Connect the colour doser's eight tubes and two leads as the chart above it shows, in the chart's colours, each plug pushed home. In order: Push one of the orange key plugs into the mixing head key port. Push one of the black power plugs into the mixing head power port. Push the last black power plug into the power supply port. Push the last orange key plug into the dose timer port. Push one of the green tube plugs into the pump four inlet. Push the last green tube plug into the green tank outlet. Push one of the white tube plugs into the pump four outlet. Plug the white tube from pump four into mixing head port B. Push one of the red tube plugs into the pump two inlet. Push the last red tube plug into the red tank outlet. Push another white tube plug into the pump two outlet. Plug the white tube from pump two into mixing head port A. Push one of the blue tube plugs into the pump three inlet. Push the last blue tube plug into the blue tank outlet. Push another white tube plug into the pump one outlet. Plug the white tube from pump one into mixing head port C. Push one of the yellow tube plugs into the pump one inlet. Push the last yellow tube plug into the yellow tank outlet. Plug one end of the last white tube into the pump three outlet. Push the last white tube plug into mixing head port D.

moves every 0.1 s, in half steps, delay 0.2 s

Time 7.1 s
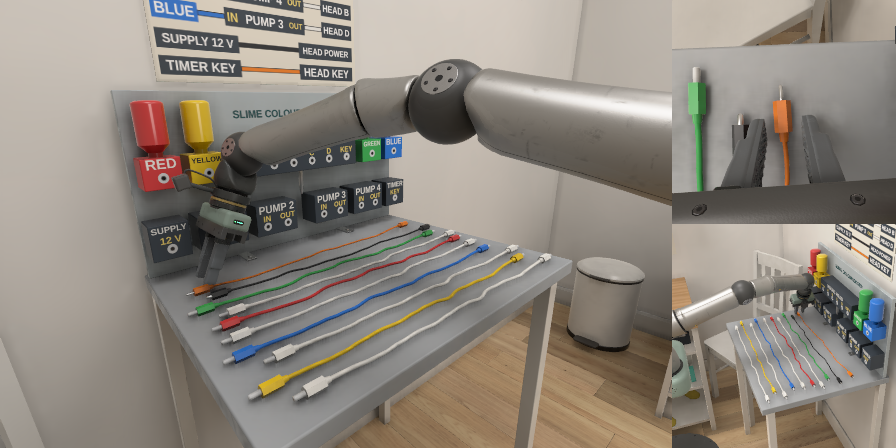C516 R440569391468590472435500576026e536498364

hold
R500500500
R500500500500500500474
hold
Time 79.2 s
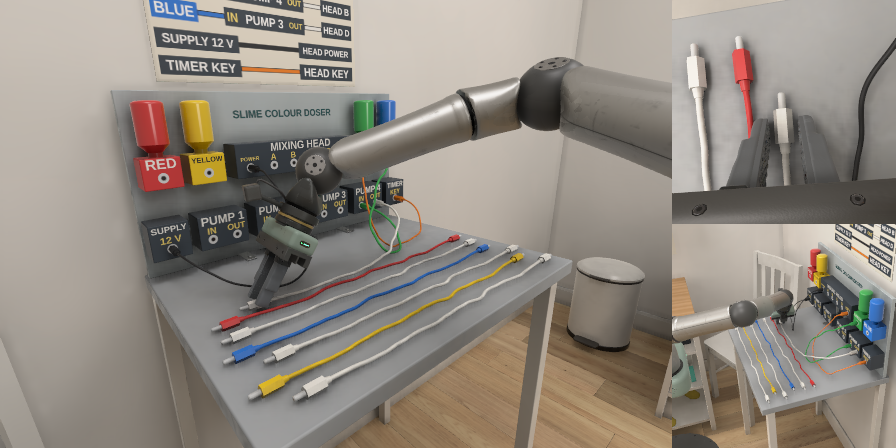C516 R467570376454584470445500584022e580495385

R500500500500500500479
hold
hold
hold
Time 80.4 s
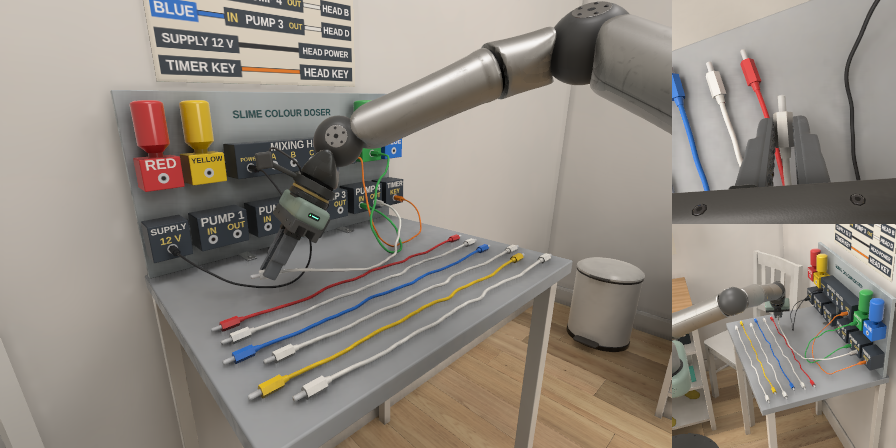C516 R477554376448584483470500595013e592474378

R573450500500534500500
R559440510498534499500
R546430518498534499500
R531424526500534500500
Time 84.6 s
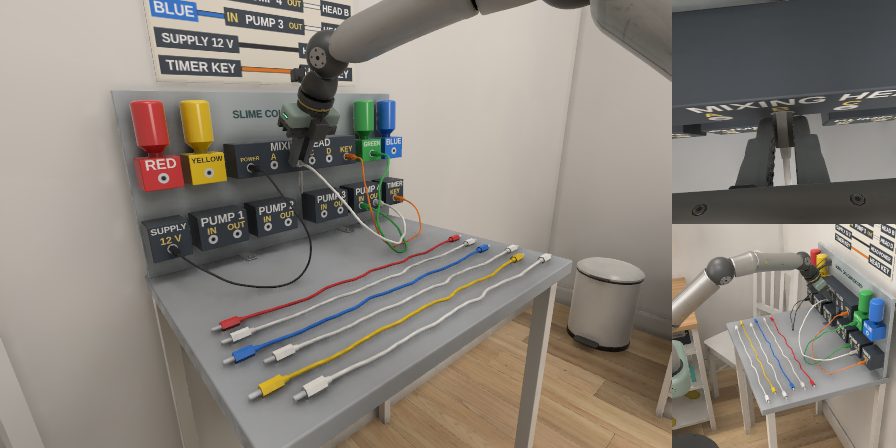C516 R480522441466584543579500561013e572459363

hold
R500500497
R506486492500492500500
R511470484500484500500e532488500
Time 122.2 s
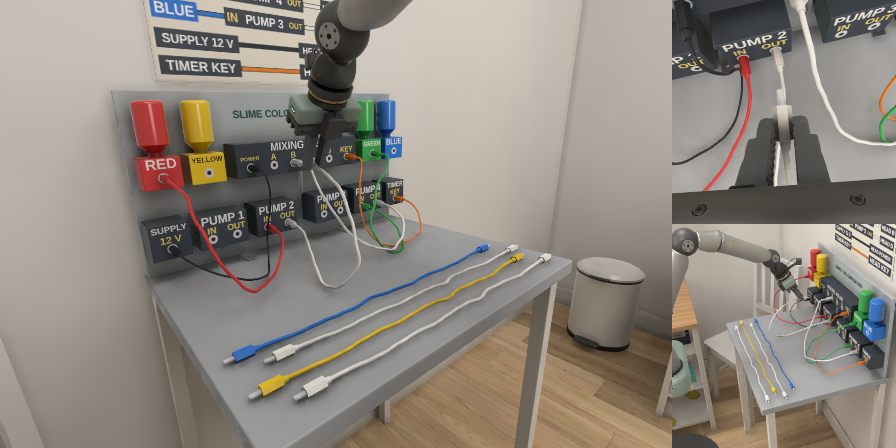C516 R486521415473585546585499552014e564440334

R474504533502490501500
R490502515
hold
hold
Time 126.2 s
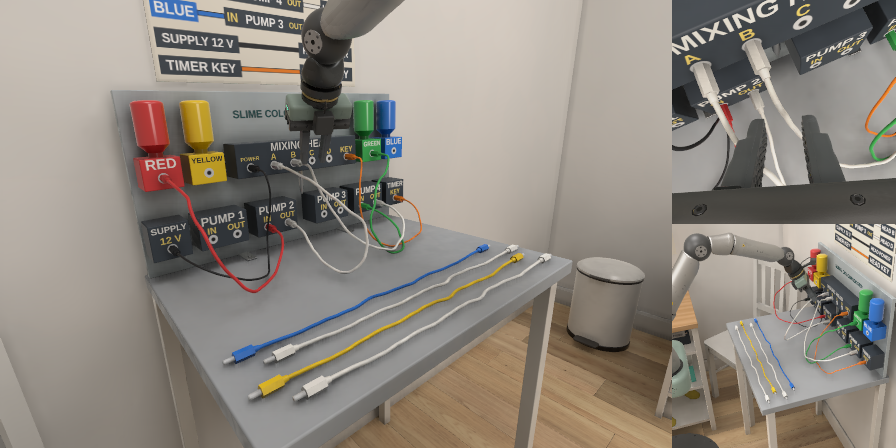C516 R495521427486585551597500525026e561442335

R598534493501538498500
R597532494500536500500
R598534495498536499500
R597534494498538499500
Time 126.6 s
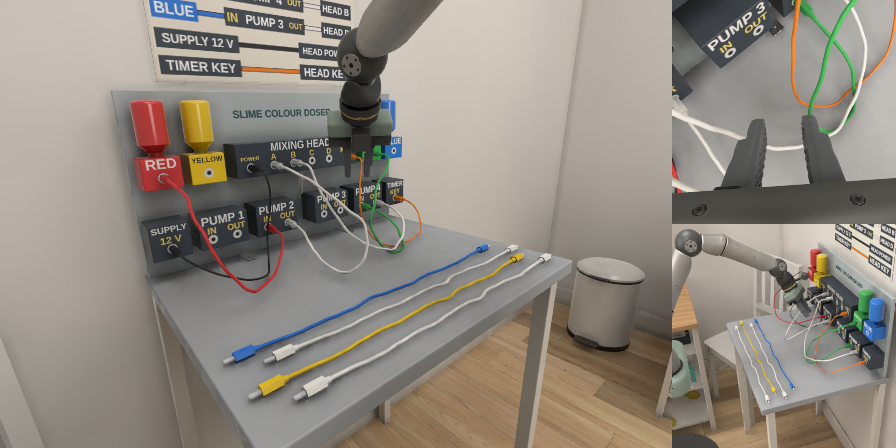C516 R517528426501584554600501496026e564438329

R597534494501538498500
R598532493501536498500
R598532493500536500500
R597534494500538500500
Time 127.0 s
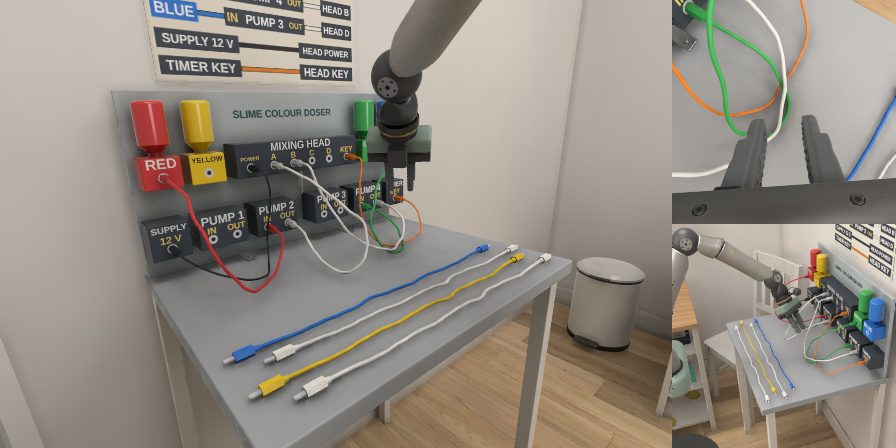C516 R539536424517584551595500468026e564437327

R597534494500538497500
R591536495500536497500
R586542496500536500500
R572552502500534500500
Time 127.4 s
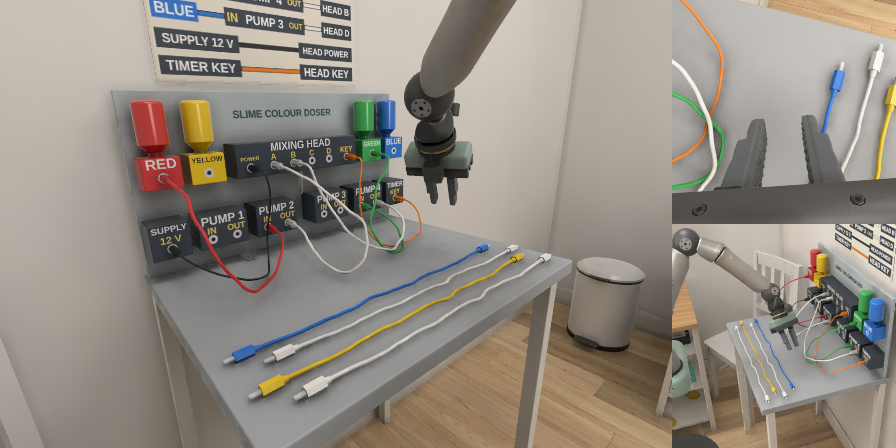C516 R560544423531584544582500443026e564438329

R554560506501534498500
R533560508501528498500
R519554508500522500500
R511534505500514500500
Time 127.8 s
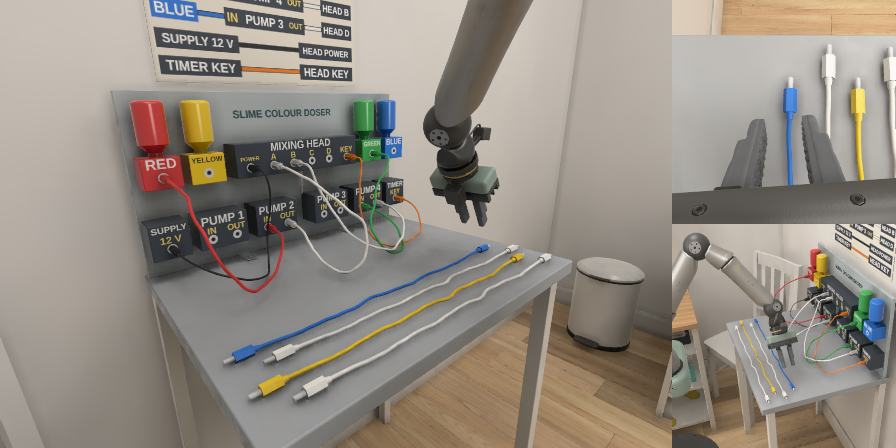C516 R572556424542584536565500424026e557445337

hold
hold
hold
R504514505
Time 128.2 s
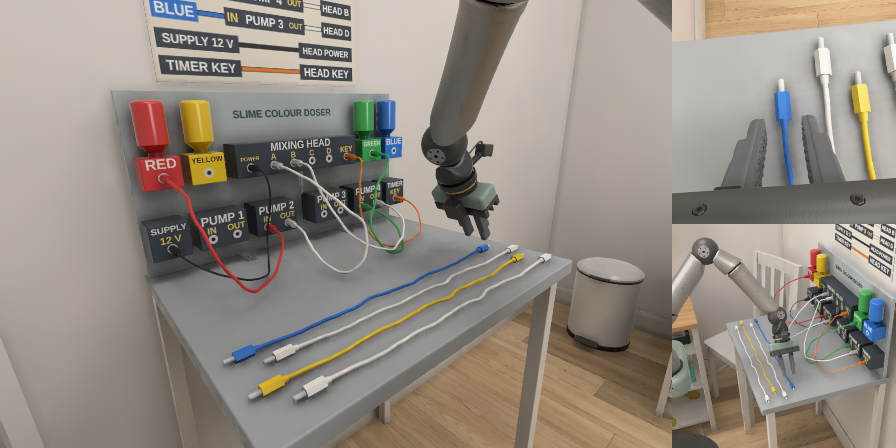C516 R574560424544584533560500420026e555449340

R509526511
R512532514
R515532510500498500500
R515528510
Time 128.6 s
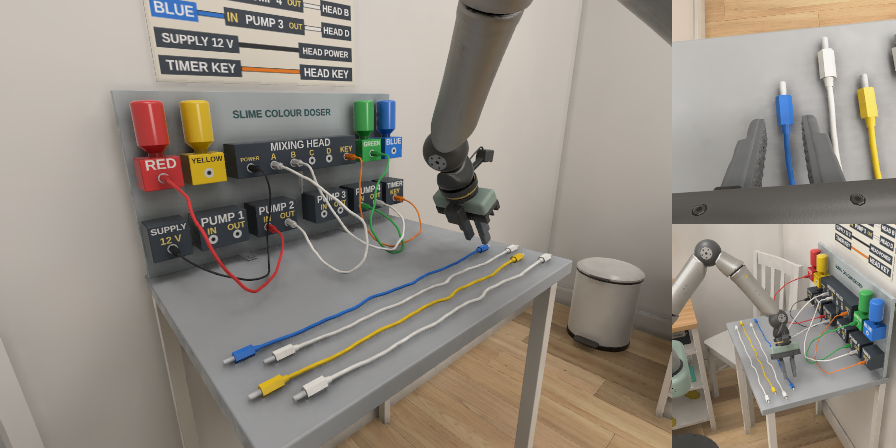C516 R576565426544584533560500420026e553452343

R513522509e506512519
R507512505e506504512
Re502502504
hold
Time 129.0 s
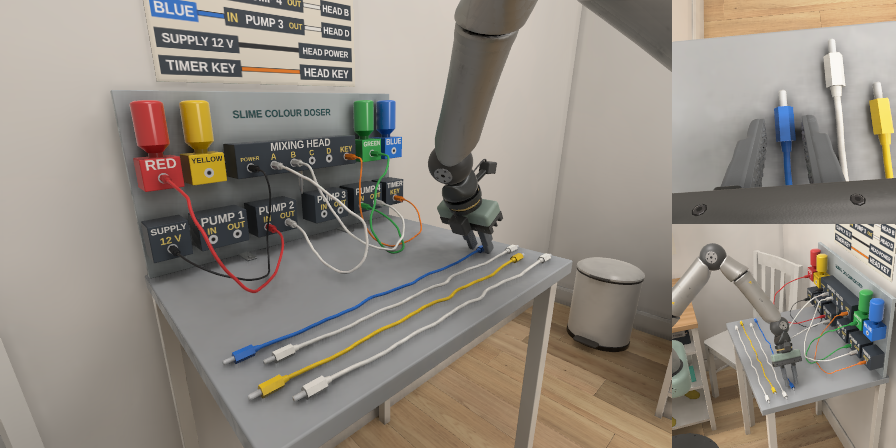C516 R578570428543584533561500421026e554454347

R500500500500500500474
hold
hold
hold
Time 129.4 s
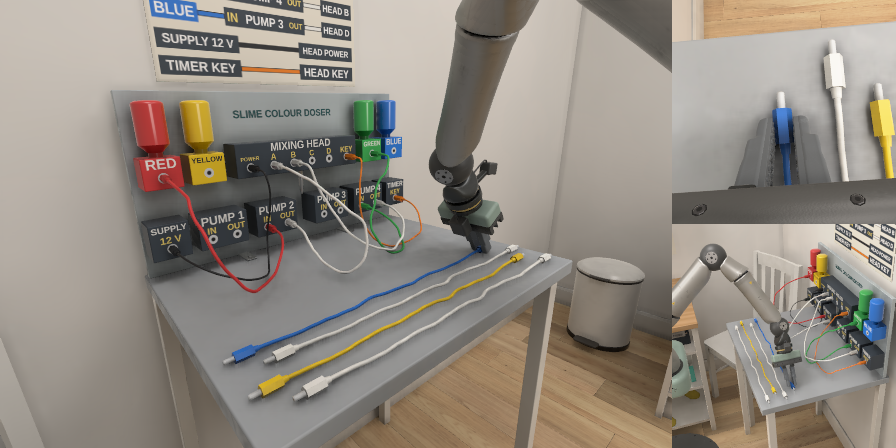C516 R578570428543584533561500421014e554454347

R500496500
R498478499500494500500
R497454498500484500500
R492428494499476502500
R489410492500470500500
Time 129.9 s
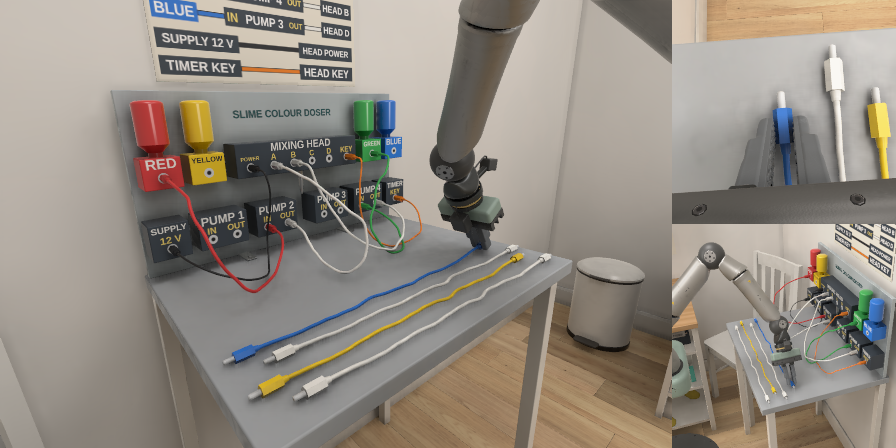C516 R578565428541584536566500424014e556451344

R483402486500468500500
R472404481500468500500
R467408477498468499500
R460414474498466499500
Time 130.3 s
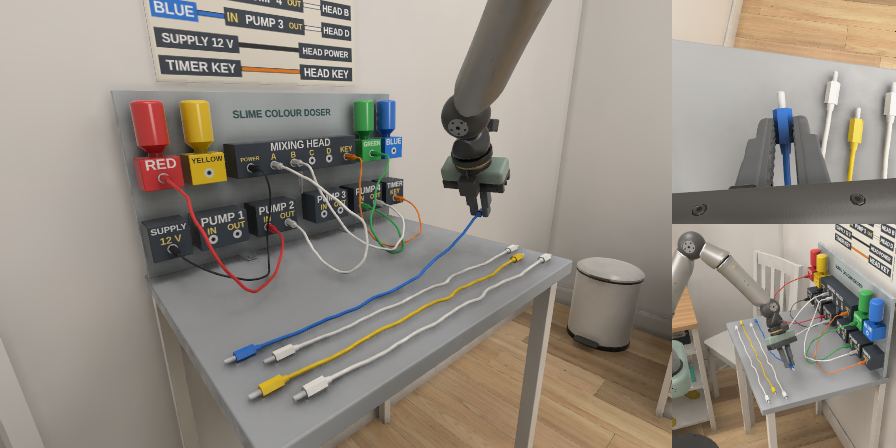C516 R573541424530584546584500445014e569437330

R449428472500466500500
R435444471500464500500
R419464470500464500500
R409480470500466500500
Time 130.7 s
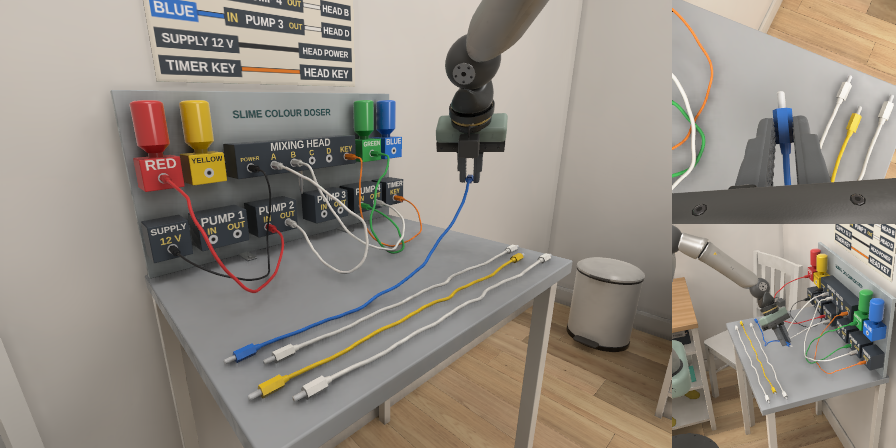C516 R562528419519584551594500467014e580430318

R405494475500466500500
R403504481499464502500
R409518495499464502500
R415530509500464500500
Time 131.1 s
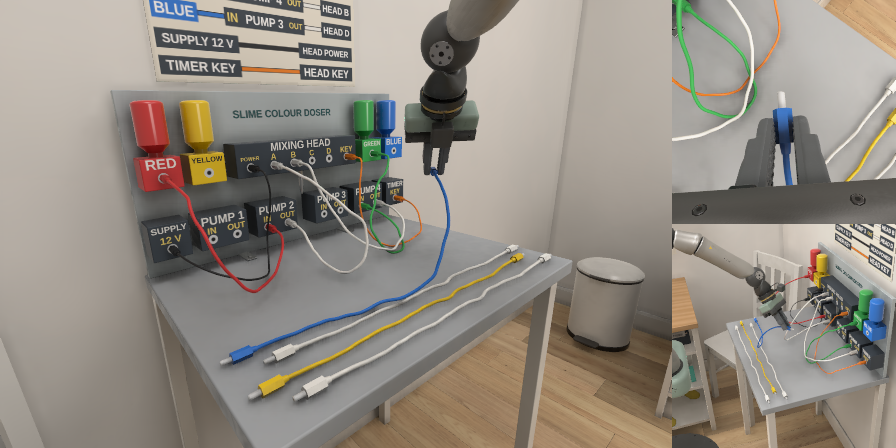C516 R541525413504584554600499493014e579430315

R426546526500464500500
R434556539499466502500
R440566548499466502500
R445568554502466501500
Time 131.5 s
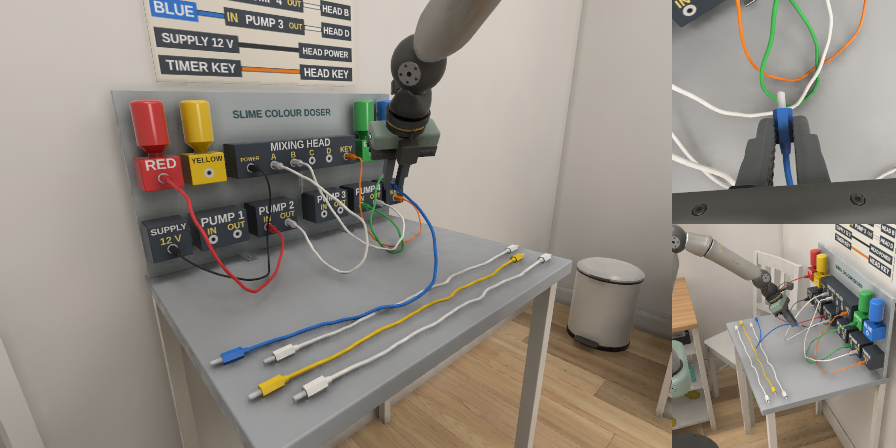C516 R524535418490584553598499520014e571434325

R448566557499466502500
R448560557497468500500
R450546561502470501500
R450532561503472502500
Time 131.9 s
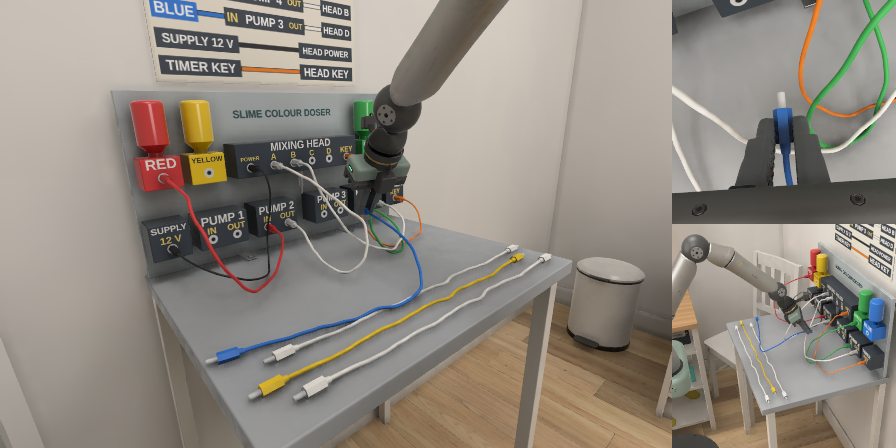C516 R512549430477585548590500544014e568445344

R458518553500476503500
R469510541500482503500
R484504523502490501500
R496500509
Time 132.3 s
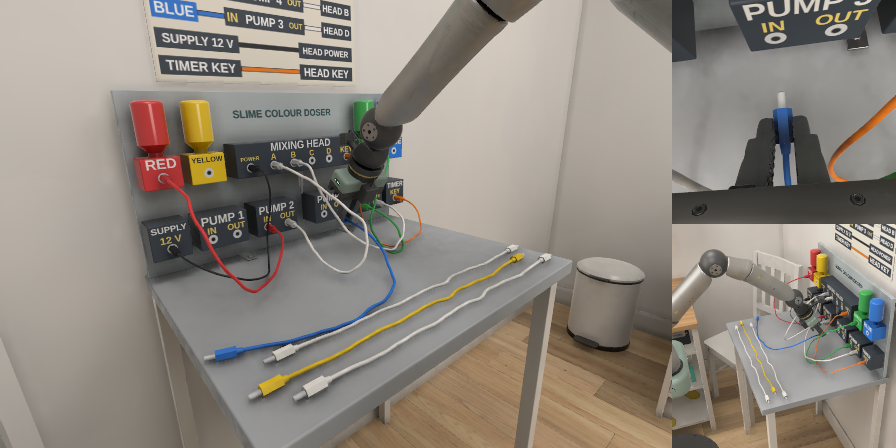C516 R502554442467584543580500560014e571455359

hold
hold
hold
hold
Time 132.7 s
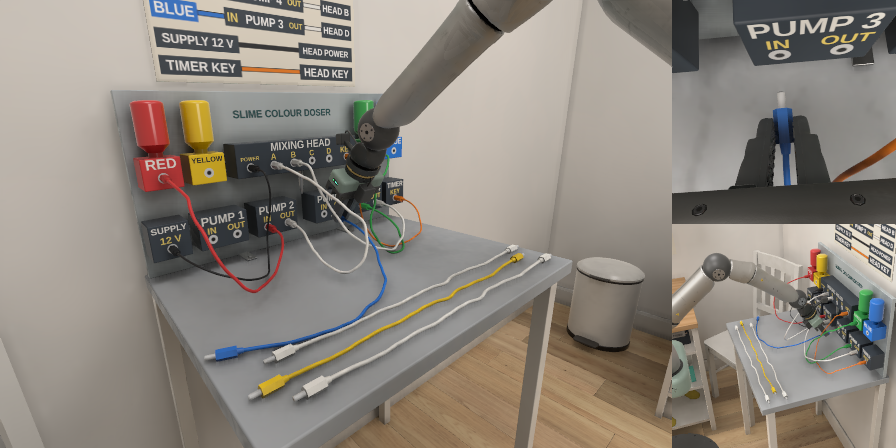C516 R502554443467584543579500561014e571456360

R490502515498500499500
R479502530498502499500
R478504531498502499500
R480500525e492526521
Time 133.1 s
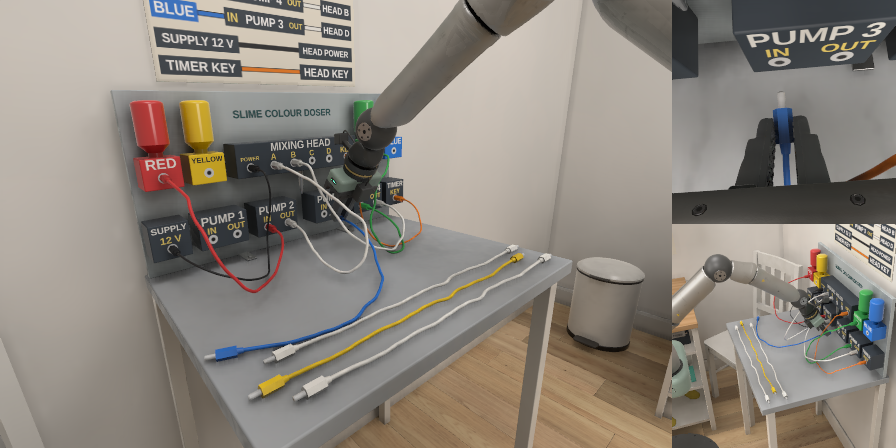C516 R499554447468584543580500560014e570459362

R482500522
R486500520
R483502525
R484502523
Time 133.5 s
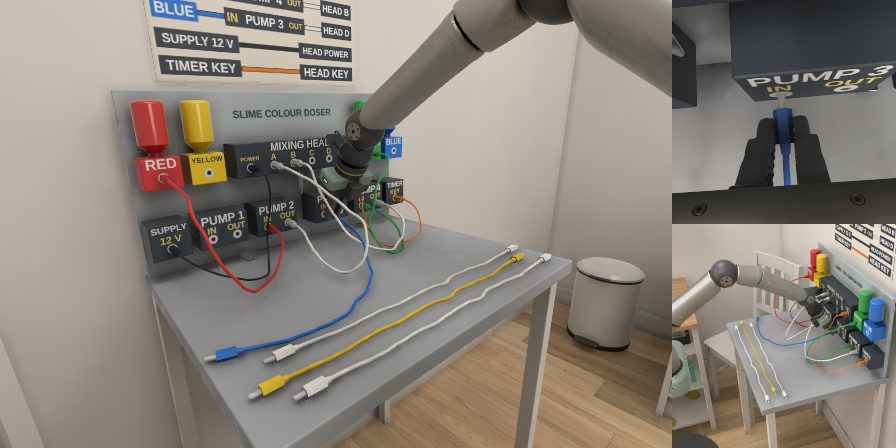C516 R496554451468585542580500560014e568464366

hold
hold
R498502503
R504502498
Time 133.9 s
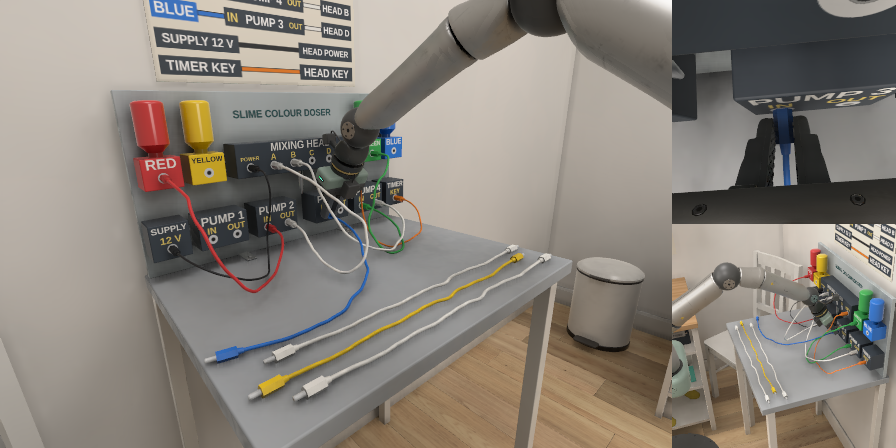C516 R495554452468586541580500561014e568466367

R505500496
hold
hold
R505500496498500499512
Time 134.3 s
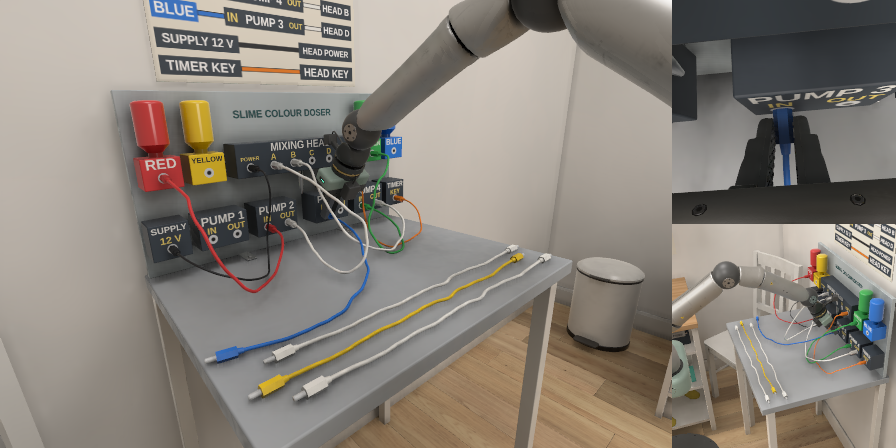C516 R495554452467584543580500561014e568464366

hold
hold
hold
R503490495500496500500
R511468484500490500500
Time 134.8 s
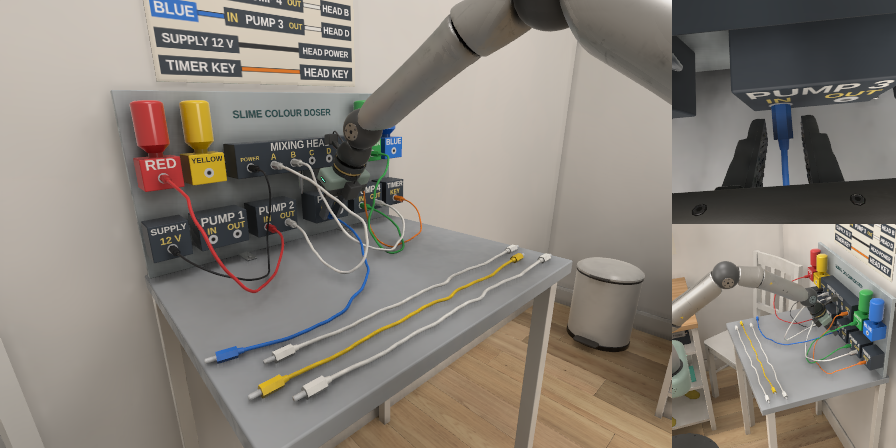C516 R496554451468585542580500561026e568464366

R526450467500482500500
R541440448500476500500
R551440433500472500500
R555442424500468500500
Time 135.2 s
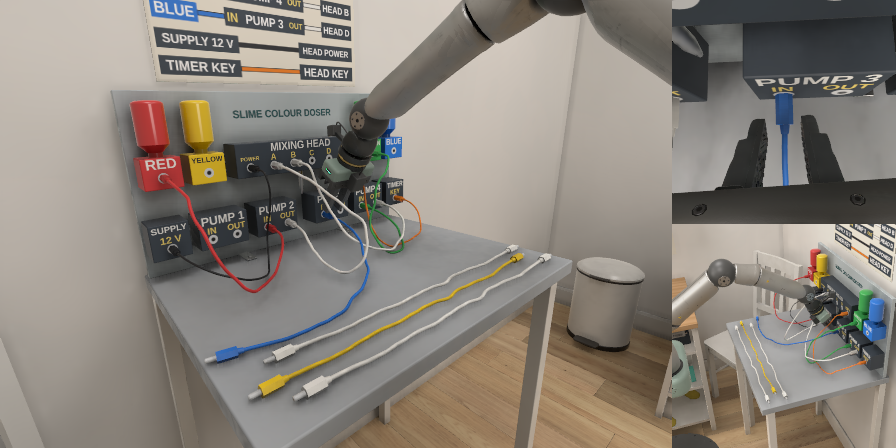C516 R501545444463585538571500570026e579456362

R547452416500466500500
R529464403497464500500
R503480395497462500500
R478498392500464500500
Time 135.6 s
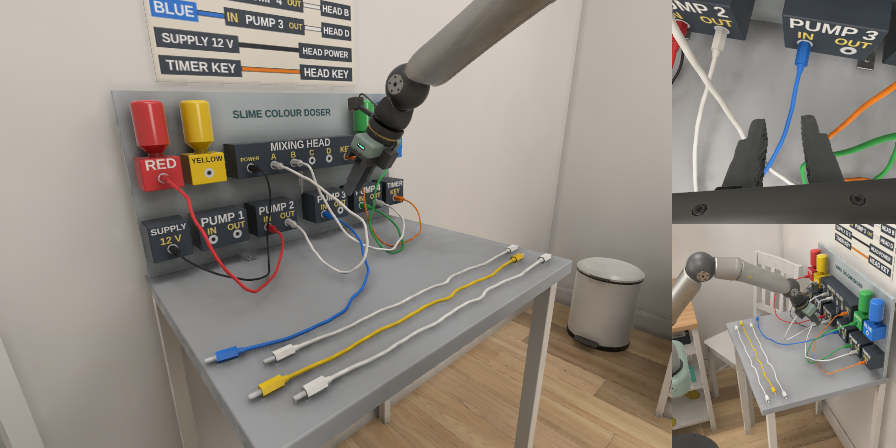C516 R510535428455584530555499584026e597445353

R458512393500464500500
R448518396497466500500
R447522402497468500500e495508511
R445522401500468500500e488510514
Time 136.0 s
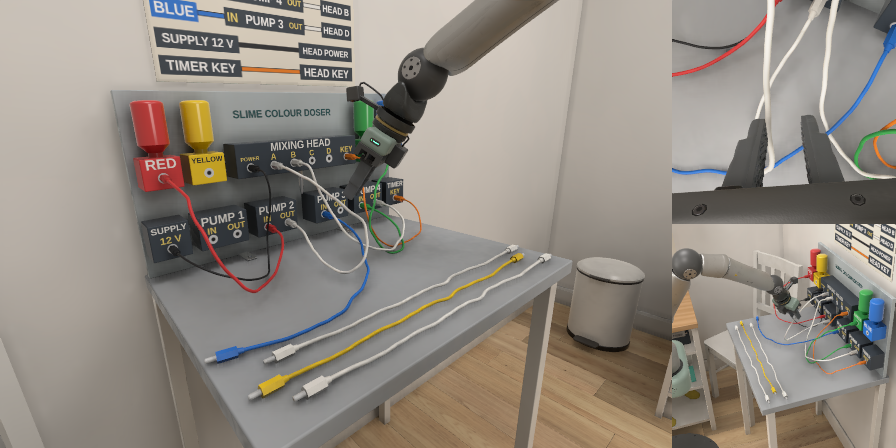C516 R503535402448584515527500596026e600443350

R445522401500468500500
R445520401499470502500
R445520401499470502500
R447522402498468499500
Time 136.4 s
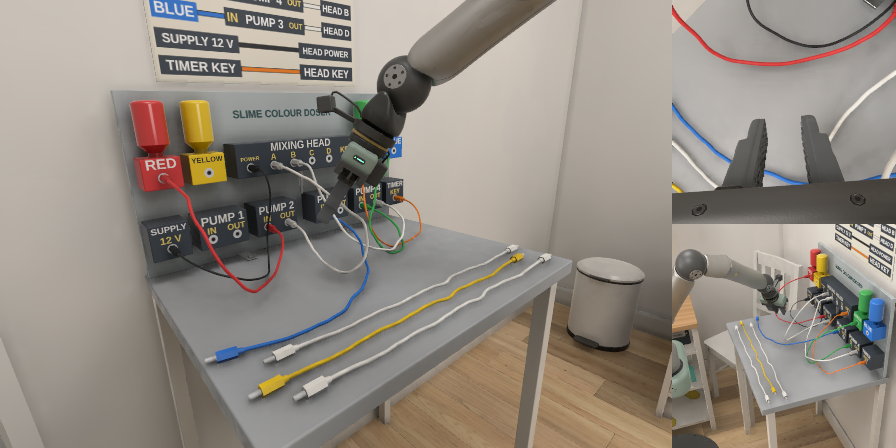C516 R490540380446584502503500600026e595445353

R445524403498468499500
R446526406500468500500
R450536414500468500500
R457554429499468502500
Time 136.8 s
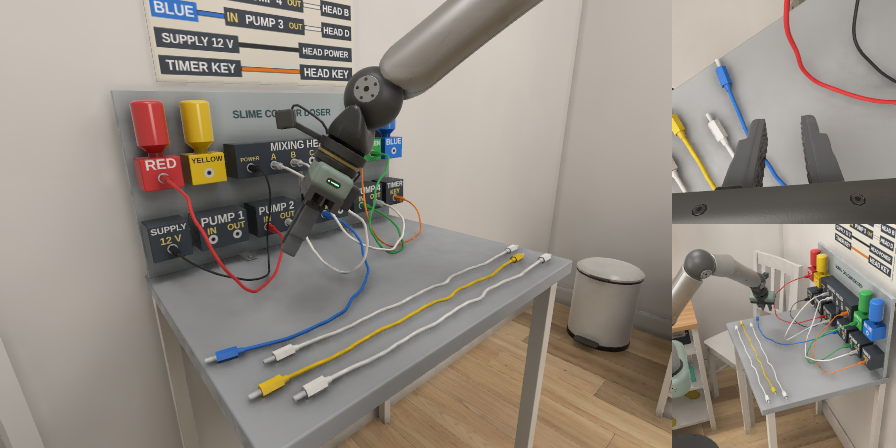C516 R478545359447584489479500598026e585448356

R467562450499472502500
R478560472500480500500
R488542489500488500500
R497518498
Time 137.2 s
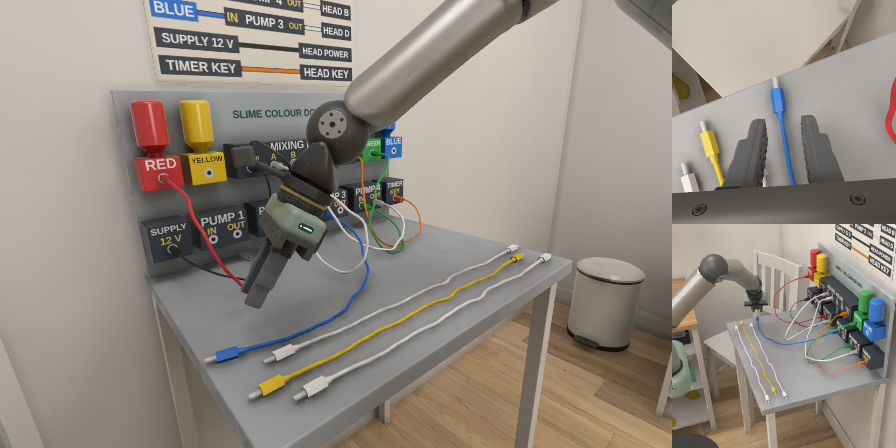C516 R470558347451584478459500591026e574458363

R500504500
hold
hold
R494512498
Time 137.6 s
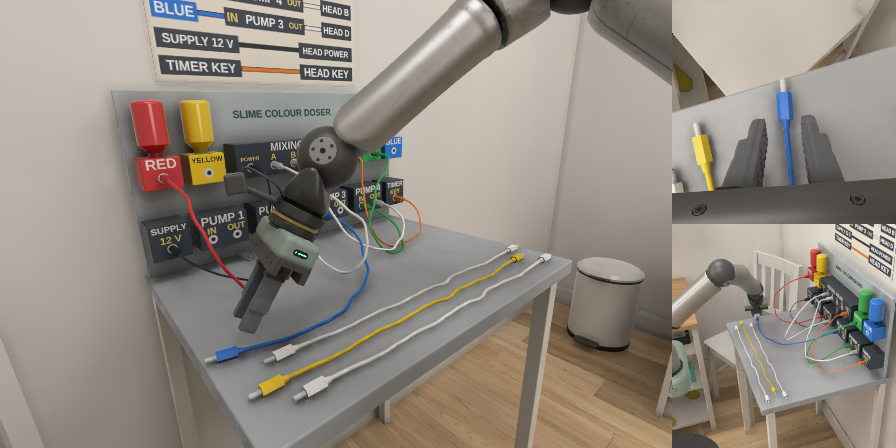C516 R470561347451584476457500590026e573460365

R486524495
R480532493
R480532493
R483528493
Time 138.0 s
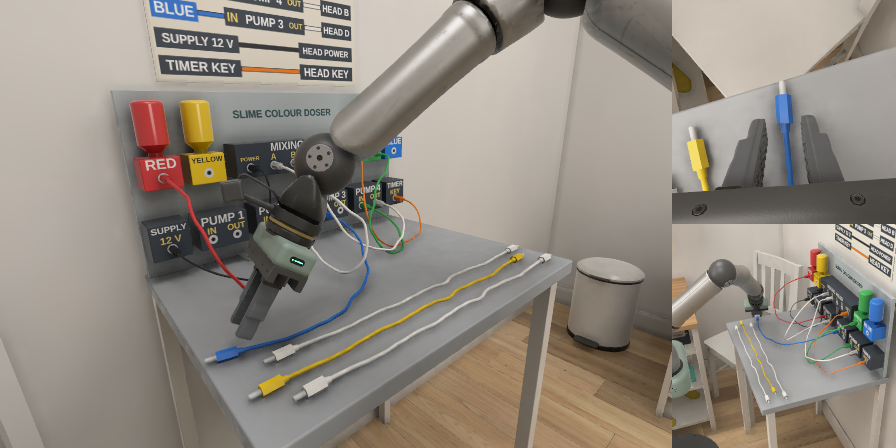C516 R468564346451584476457501590026e569463365

R487522494
R492512497
hold
hold
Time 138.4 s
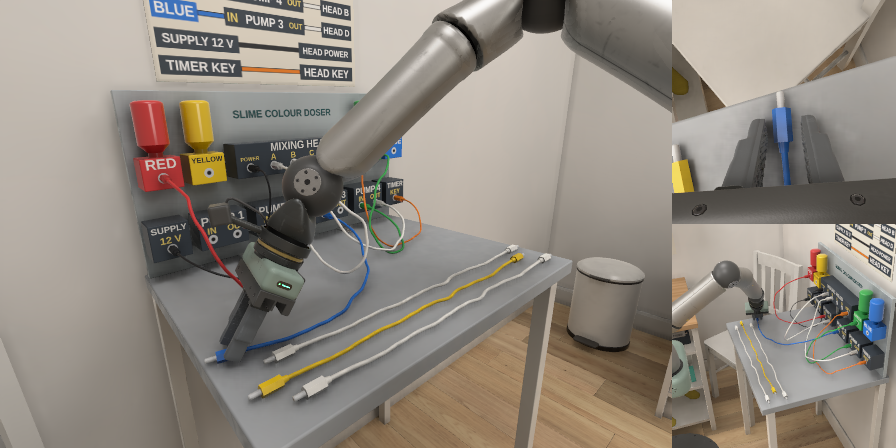C516 R464570344451584476457501590026e564465365

R500500500500500500475
hold
hold
hold
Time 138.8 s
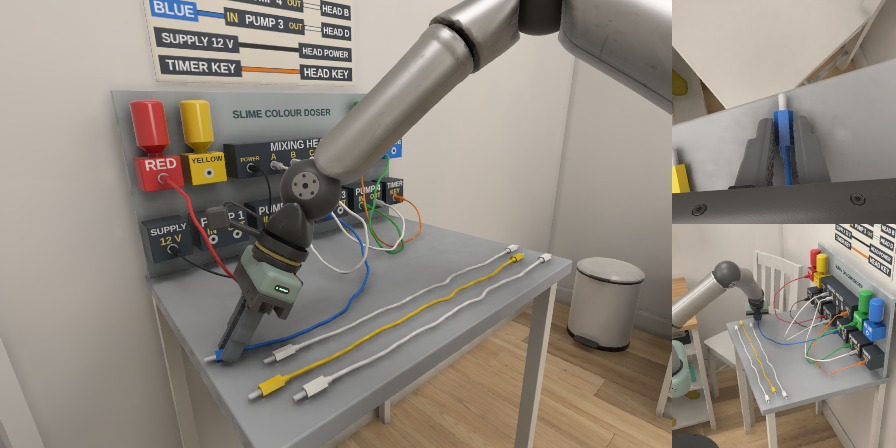C516 R464570345451584476457500590014e564465365

R502496501
R503474502500504500500
R508452506500510500500
R528440519500516500500
R549438539500520500500
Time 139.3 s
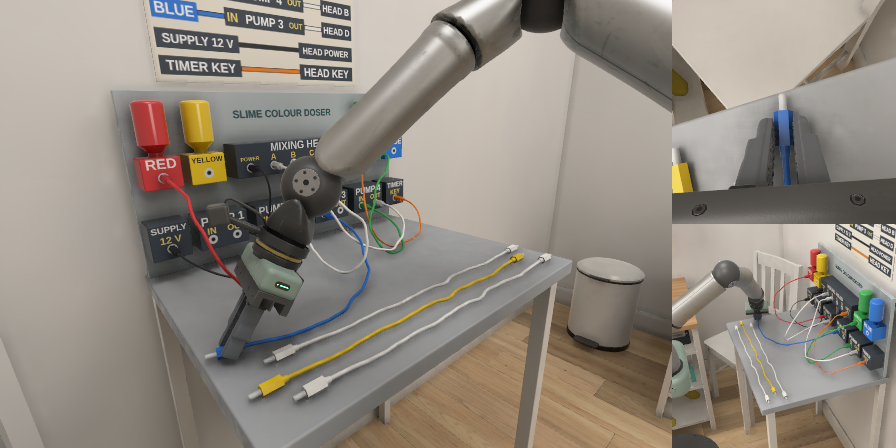C516 R465564345450584478461500592014e567461363

R565448557500522500500
R573464566500522500500
R578470569500520500500
R580470571500520500500
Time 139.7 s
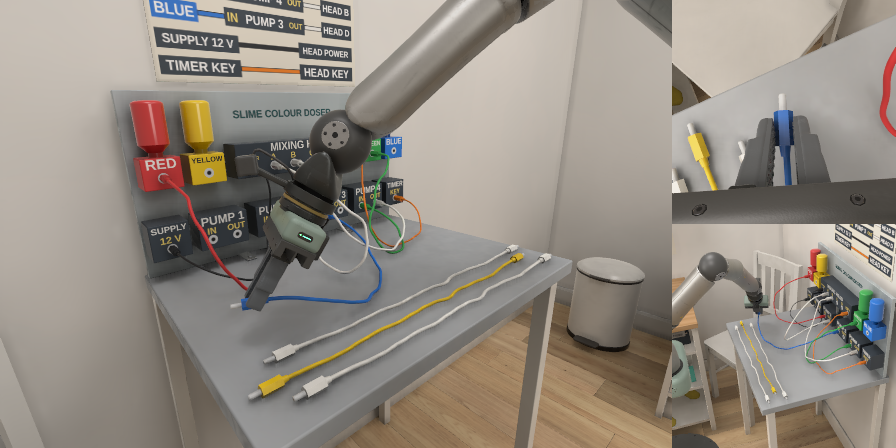C516 R476554355447584486474500597014e583451358

R580472571500522500500
R580472571500522500500
R578470569498520499500
R578470569498520499500
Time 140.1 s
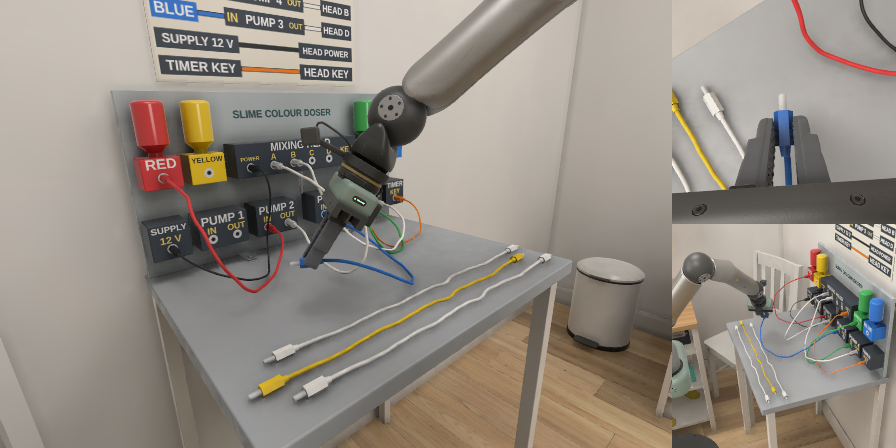C516 R495547370446584495491500600014e601446354

R580472571500522500500
R580470571500522500500
R580470571500522500500e558496477
R579470572500522500500
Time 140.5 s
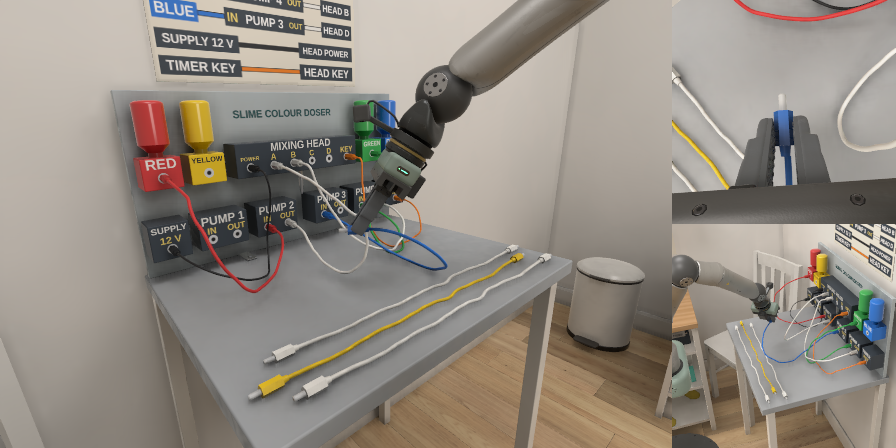C516 R513541386446584504507500600014e615443348

R579470572501520498500
R578470569501520498500
R580470571500522500500
R582470572500522500500
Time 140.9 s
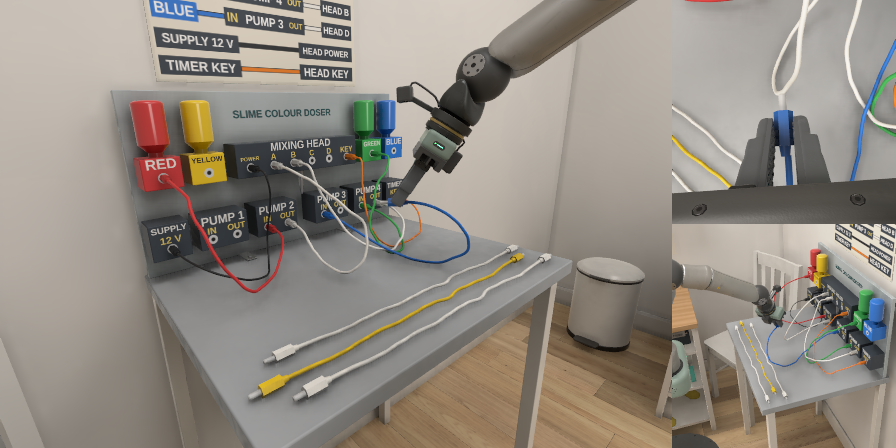C516 R531534402447584513523500597014e625443343

R582470572500522500500
R579470572500522500500
R574472576500522500500
R568474581501524498500
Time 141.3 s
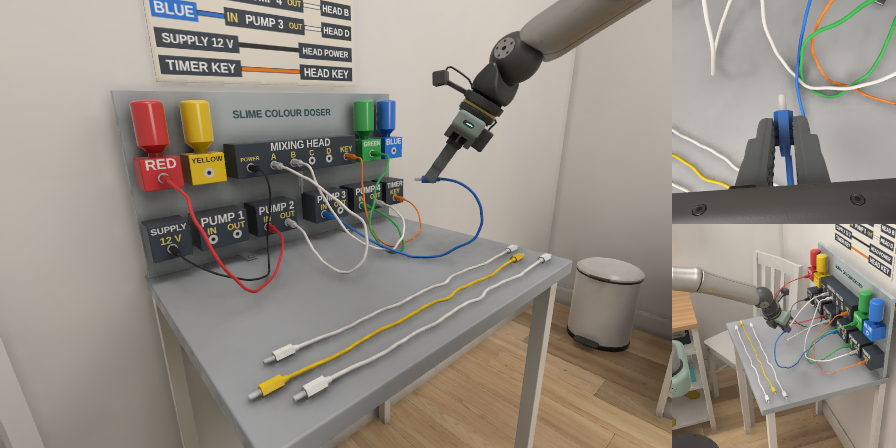C516 R549527417450584521539500592014e631443340

R552478593501526498500
R531482602500524500500
R507488609500524500500
R488494608501524498500e459534566
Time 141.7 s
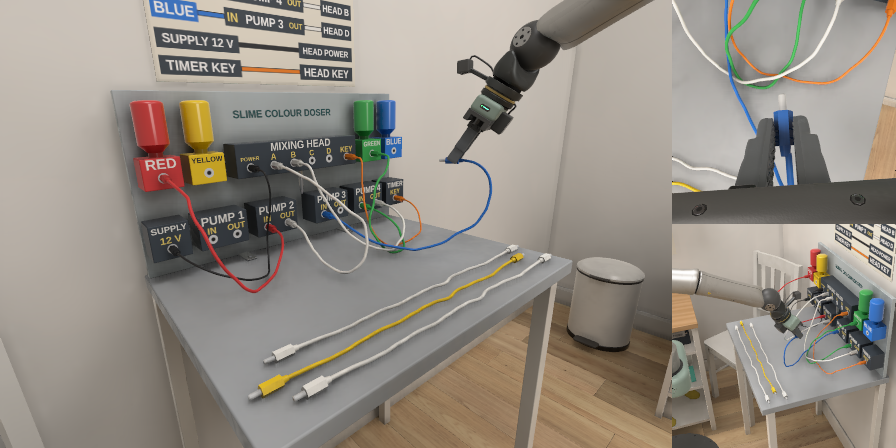C516 R562521437455584530555501583014e630446345

R473496605503522500500
R468500605503522500500
R461504595501522498500
R454506583503520500500
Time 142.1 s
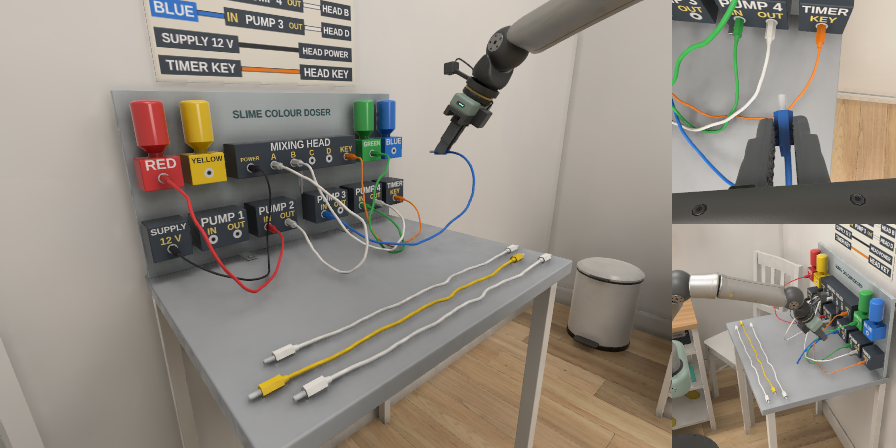C516 R559520463461584538570501571014e619455361

R456506567503516500500
R463506550502512501500
R477504526
hold
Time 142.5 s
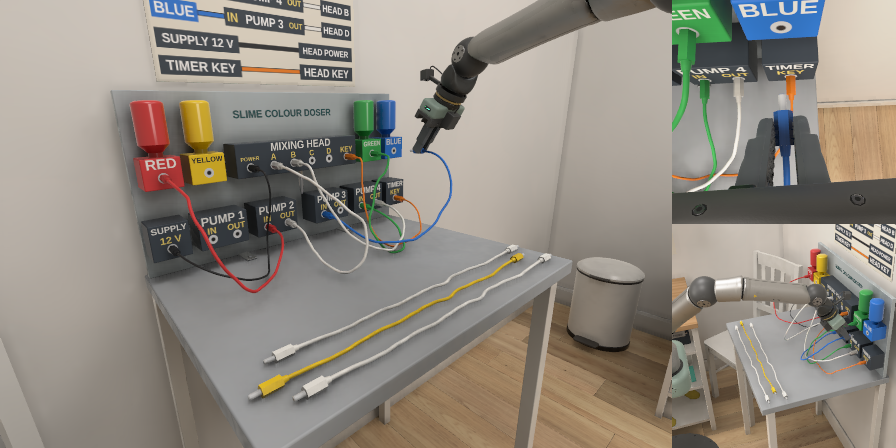C516 R550521479466584542579500562014e606464371

hold
hold
R489502516
R475502532500498500500
